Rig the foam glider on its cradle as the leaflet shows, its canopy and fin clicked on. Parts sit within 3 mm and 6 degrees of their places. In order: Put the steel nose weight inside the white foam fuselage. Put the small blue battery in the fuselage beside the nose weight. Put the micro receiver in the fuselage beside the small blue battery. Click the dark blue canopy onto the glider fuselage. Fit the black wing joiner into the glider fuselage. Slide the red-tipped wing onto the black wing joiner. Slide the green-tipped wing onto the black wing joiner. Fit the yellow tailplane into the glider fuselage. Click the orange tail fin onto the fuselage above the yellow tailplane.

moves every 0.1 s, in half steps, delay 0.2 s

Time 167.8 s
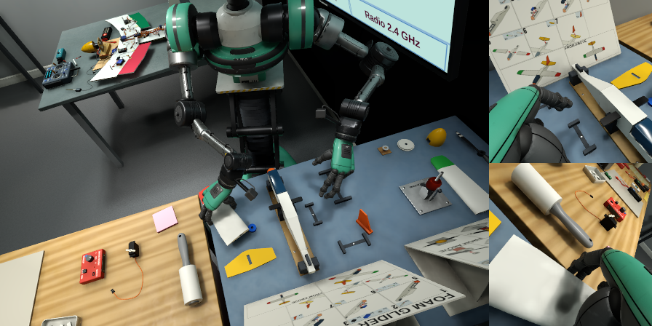C553 R451702352497600501414498450075t515502624i524592625m506592625r490540566l479539560e427665435 L533681365451587496491500600096t515513623i523398626m506394625r490460566l478461560e597654465

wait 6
R505488495 L496512499t500491502i500502500m500505500
R508480490500496500500 L489526498t500485502i500508500m500510500
R512480487500488500500 L483538495t500485501i500508499m500512500
R508488488500482500500 L481542496498500502500t500489500i501506499m500512500
R508490488500474500500 L483538495t500490500i501507499m500512500
R506490491500470500500 L487532497t500488500i500511500m500512500
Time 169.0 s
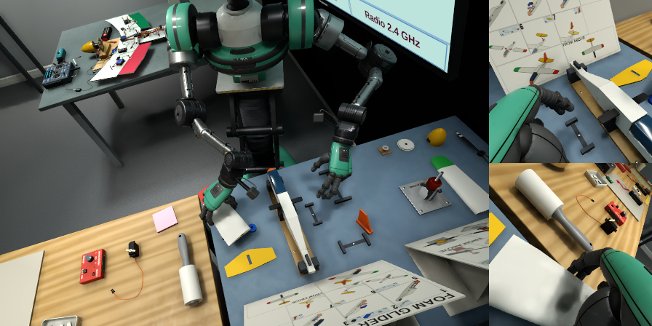C553 R453700350497600501416498445075t515502624i524592625m506592625r490540566l479539560e427663434 L531687365451587496491500600076t515497625i523408626m506405625r490460566l478461560e594657464

R509490492500466498500 L491516498t500488500i500511500m500512500
R506492491500464498500 Lt500490500i500512500m500512500
R508492490500462498500e468502503 L500498500500500500500t500491500i500512500m500512500
R506494491500462500500 Lt500499500i500505500m500504500
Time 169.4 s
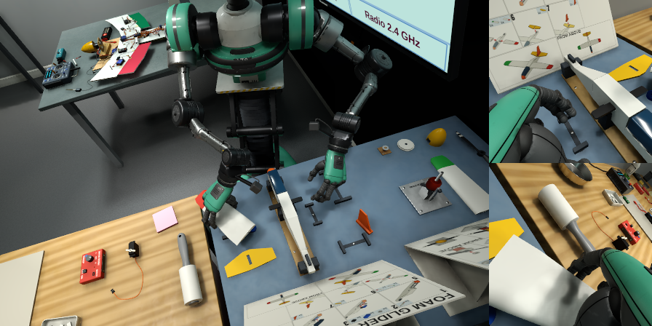C553 R454698348497600501430498429075t515502624i524592625m506592625r490540566l479539560e423664434 L528692364450587495491500600049t515484625i524419626m506420626r490460566l478461560e593660464

R508492490500460498500 L500500500t501486497i499507499m500507498r500500499l501500499
R508492490500460498500 Lt500499500i500503500m500503500r500500501l501500500
R506492491500462498500 Lt500498500m500502500r500500501
R509494492500462498500 Lt502479493i499513497m499511496r500500499l500500499
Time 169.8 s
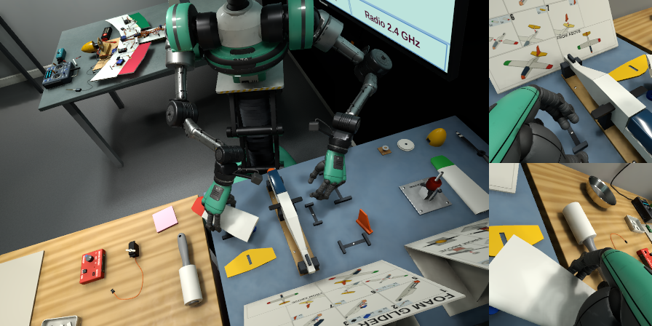C553 R456697346498600500452499412075t515502624i524592625m506592625r490540566l479539560e417664435 L528692364450587495491500600029t516474624i523430625m506430625r490460565l479461559e593660464

R506494491500462498500 Lt500499500i500501500m500501500r500499500l499500500
R508494490500462498500 Lt499505501r500500501l500500501
R508492490498462500500 Lr500500501l500500501
R510494490500464500500
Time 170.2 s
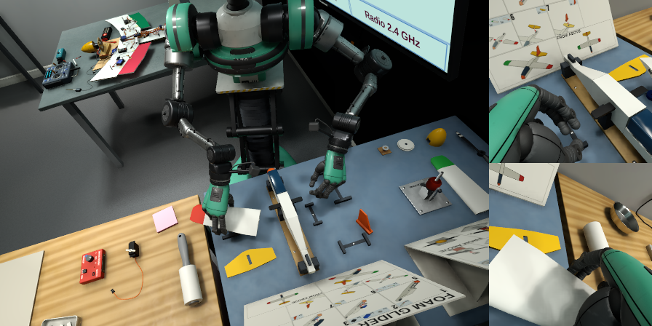C553 R457696344498600500477500403075t515502624i524592625m506592625r490540566l479539560e413664435 L528692364450587495491500600015t516466622i523436625m506435624r490459566l478461559e593660464

R510494490500466498500
R510496490500468498500
R511498492500470500500
R511500492500476500500
